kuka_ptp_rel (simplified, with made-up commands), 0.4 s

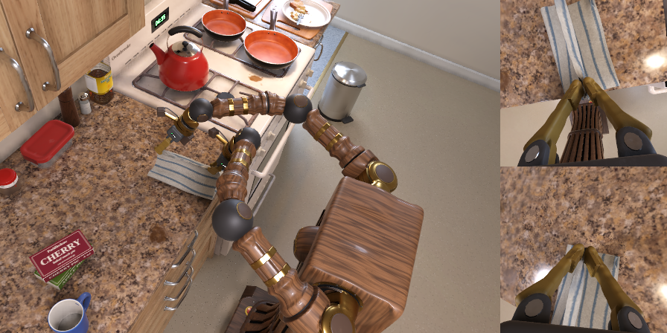R joints 103 24 75 63 102 50 -138, 692 -112 87, 47 33 -82, 4 -93 -36, 2. L joints 115 -9 74 76 -88 -74 88, 504 -124 98, 43 0 -90, 5 -100 2, 2. Torso joints 366. Camera 210 629 1128, 15 -62 -77, -90 -41 16

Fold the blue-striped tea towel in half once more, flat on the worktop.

R: PTP_REL {A1 -6.45, A2 4.06, A3 4.40, A4 -4.34, A5 6.34, A6 0.81, A7 -12.31}
R: GRIP(0.0)
L: PTP_REL {A1 -6.61, A2 -6.72, A3 -1.21, A4 -8.40, A5 -3.19, A6 0.71, A7 0.22}
L: GRIP(0.0)
